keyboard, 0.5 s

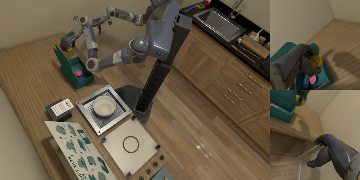R -171 907 1148, -13 99 -5, -93 -14 -34, 78, tips 15 0 125, 21 93 126, 3 93 125, -13 93 122, -27 95 107. L -318 860 880, -12 99 -8, 81 14 57, 48, tips 15 -13 124, 21 -76 125, 3 -77 126, -13 -70 122, -28 -73 109. Base. Camera 1814, 17 82 55, 98 -21 0

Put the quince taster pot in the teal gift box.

L> d28 f66 s56 q4 x15
